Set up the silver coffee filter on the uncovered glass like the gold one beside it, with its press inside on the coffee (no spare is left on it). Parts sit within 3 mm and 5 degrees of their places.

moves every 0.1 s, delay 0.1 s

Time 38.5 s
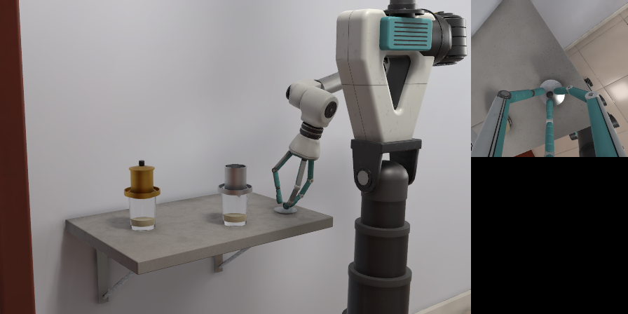C510 R536605648473595514585531457022t500483699i515509699m485509699e613508699

Rt500505500i496497500m503498500
Rt500505500
Rt500505500i496498500m503498500
Rt500505500i496498500m503498500
Rt500501500i500499500m503498500
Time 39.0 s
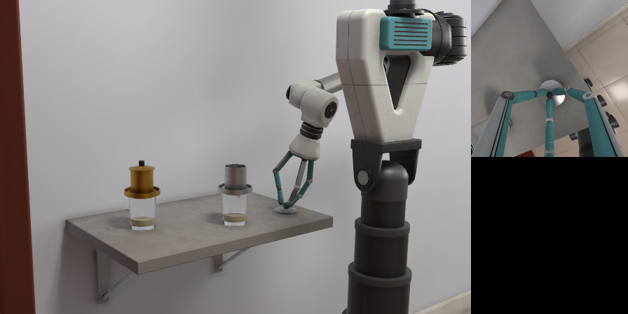C510 R536605648473595514585531457012t500488700i511507700m488507699e613508699

Rt500502499i498499499m501499500
Rt500507497i492495496m507496497
Rt500512495i485492494m513493494
Rt500510496i488493495m511494495
Rt500509497m511494496
hold
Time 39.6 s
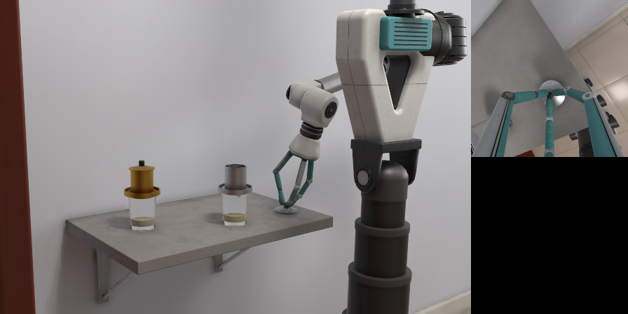C510 R536605648473595514585531457009t500490699i510506699m490506699e613508699

hold
R499490498
R497478497500499500500e500485502
R492462493500496499500e495475503
R486451488500494499500e488468502
R480444483500492498500e480465500
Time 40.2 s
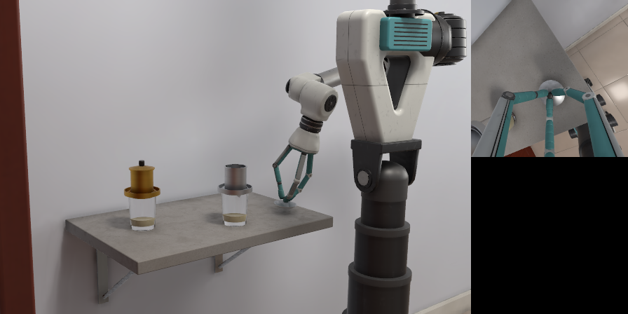C510 R535599647473595514586531458009t500491699i510506699m490506699e612504699

R475441480499491498500e476465497
R471442477499489497500e471465495
R468444475499489497500
R465448471499489497500
R461453468499489498500
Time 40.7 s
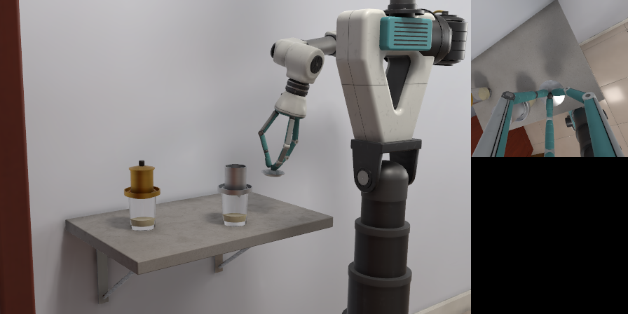C510 R524574639474596509592527470009t500491699i510506699m490506699e600489698

R457462465499489498500
R454472463499490498500
R458489466500492498500
R465504472500493499500
R478514481
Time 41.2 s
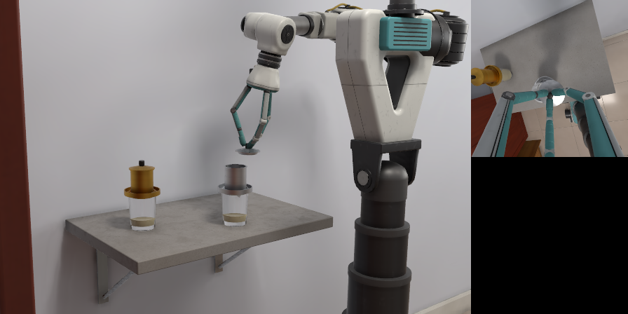C510 R506560624477597504596523485009t500491699i510506699m490506699e578482689

R489516490
R497512496500499500500
hold
hold
Rt500508498i488493496m512493495
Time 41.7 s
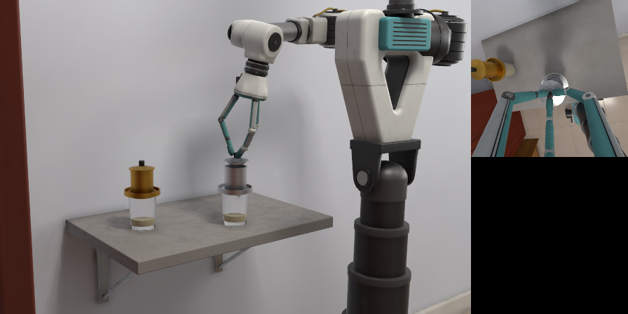C510 R501565620478597503597522489009t500491699i510506699m490506699e572485686

hold
hold
R499499499
R497500499
R497501499
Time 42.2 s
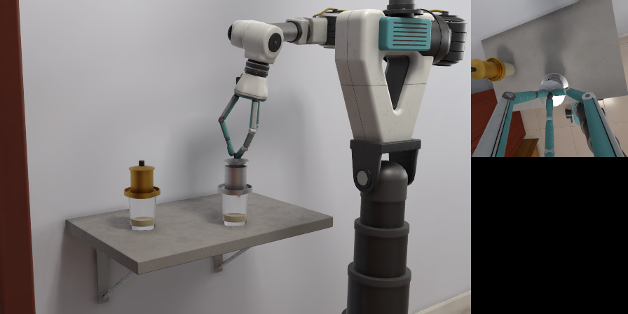C510 R501565620478597503597522489009t500490699i510506699m490506699e572485686

R498503499e501500501
R499504499e502500502
R499505499
R500505498
R500505498
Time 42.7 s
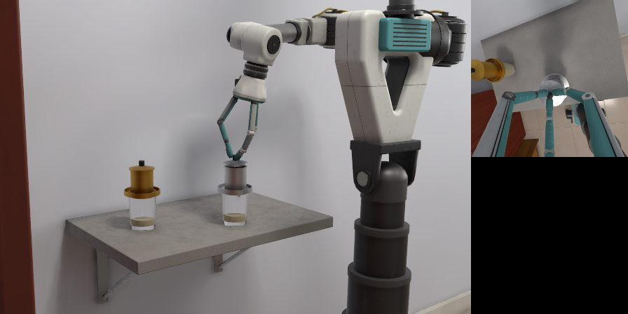C510 R500567620478597503597523489009t500490699i510506699m490506699e571486686

hold
R500502499
hold
hold
hold
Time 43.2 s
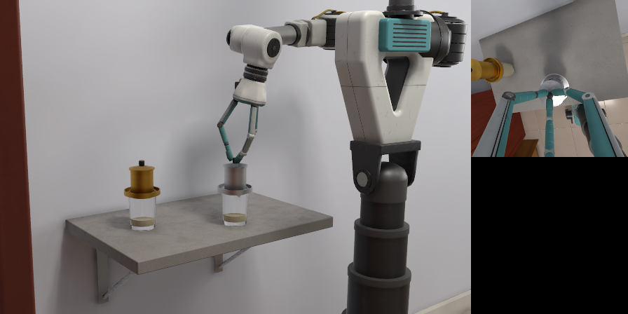C510 R500568620478597503597522489009t500490699i510506699m490506699e571486686

Rt500506498i491495496m509495496
Rt500502499i497498499m503498499
Rt500499500i501500500m499500500
Rt500499500i501501500m499501500
Rt500498500i502501500m498501500
Rt500498500i502501500m498501500
Rt500496500i503502500m497502500
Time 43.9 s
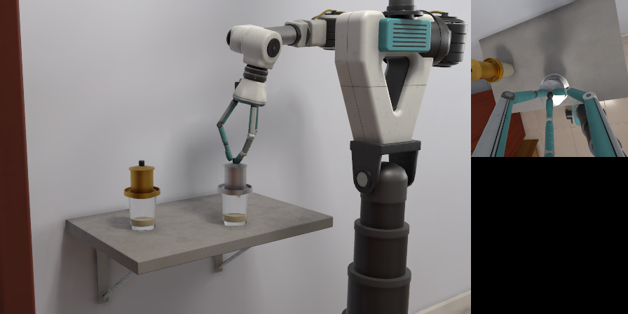C510 R500568620478597503597522489013t500488699i512507700m488507699e571486686

Rt500496500i502501500m498501500
hold
hold
R500498498t500499500
R500490498
R502481498t500497500i503501500m498501500
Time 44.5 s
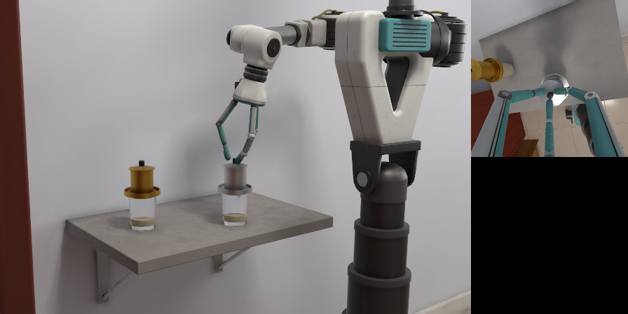C510 R500568620478597503597522489020t500484699i514509700m485508699e571486686

R511471497t500492500i508504500m493504500
R521465496t500487500i512507500m488507500
R529465495t500489500i510506500
R531468495500500500500
R526476495
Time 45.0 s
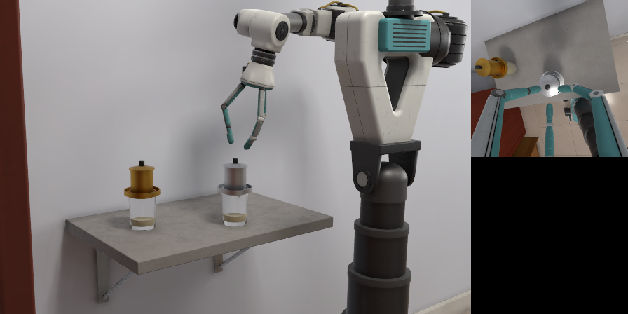C510 R504558619477597503597523489042t500472699i524514700m477513699e575480687

R518482496
R509490497
hold
hold
hold
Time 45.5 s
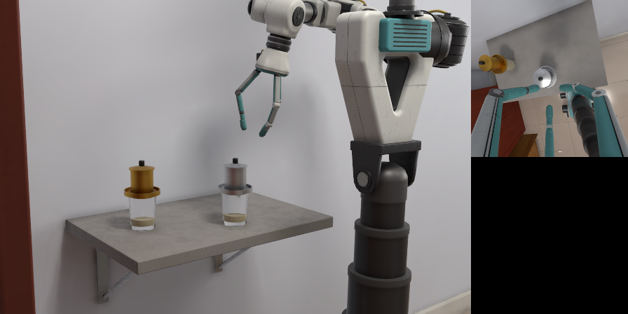C510 R513550618477597503597523489050t500469699i527516700m473515699e579476689

hold
hold
hold
hold
hold
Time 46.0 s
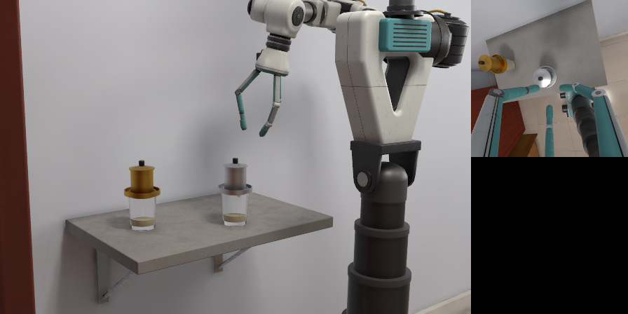C510 R513550618478597503597523489050t500469699i527516700m473515699e579476689

hold
hold
hold
hold
hold
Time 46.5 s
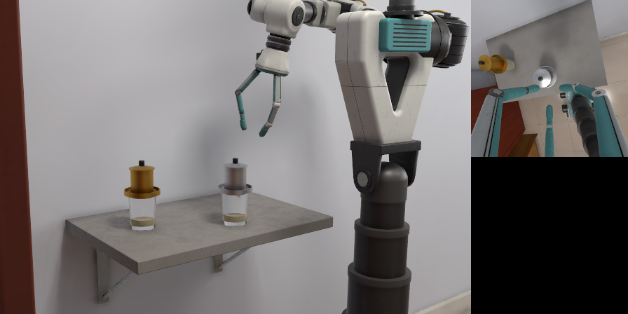C510 R513550618478597503597523489050t500469699i527516700m473515699e579476689

done
